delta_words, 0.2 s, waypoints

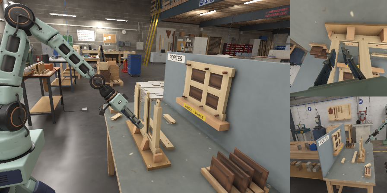R -18 370 731, 67 74 5, -41 31 86, 25. Base. Camera 564, 1 30 95, 100 -4 0

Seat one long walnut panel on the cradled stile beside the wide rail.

R right 17 up 2 near 57 tipnear 10 ccw 3 tipleft 4 B500500500
